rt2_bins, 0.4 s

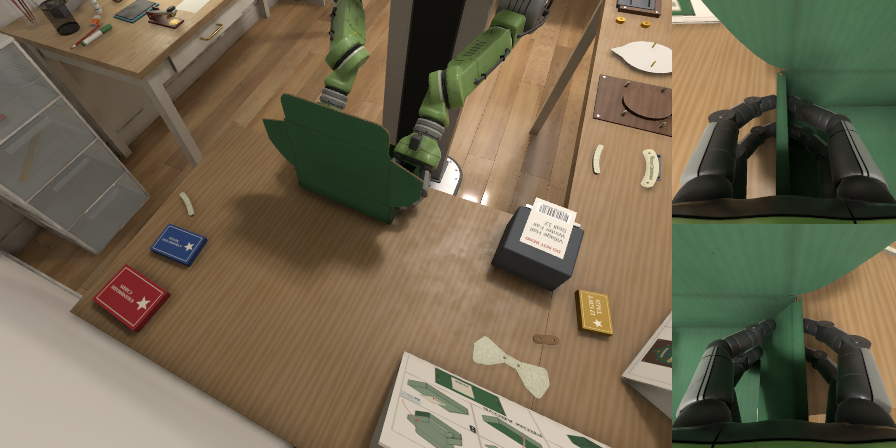R 508 -104 839, 72 -7 -69, -5 -100 5, 24, tips 19 -16 146, 18 24 145, -18 23 145, -18 -35 146. L 520 113 840, 80 -8 -59, -10 -100 0, 3, tips 18 7 145, 18 -13 144, -18 -12 145, -18 8 143. Base. Camera 946 219 1463, -45 -27 -85, -44 90 -6

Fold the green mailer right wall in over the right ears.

0 127 126 128 147 131 127 248 128 132 128 128 124 128 128 124 128 128 132 128 128 128 128 128 128 128 255 128 127 127 128 128 127 128 128 128 128 128 128 128 128 128
